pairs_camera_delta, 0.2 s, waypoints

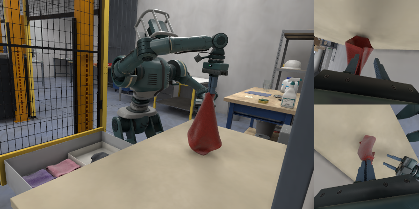R 239 -61 868, -8 97 24, -44 -25 86, 3. L 257 65 1034, -8 64 -76, 100 9 -3, 44. Base. Camera 568, 8 -97 -24

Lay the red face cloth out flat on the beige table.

R: position x=+0 y=+0 z=+0 rotation rx=-0.4 ry=+5.0 rz=+1.2 grip=-3 | L: position x=+3 y=+1 z=-7 rotation rx=+0.0 ry=-1.9 rz=-0.7 | base forward=+0 left=+0 turn_left=+0.0
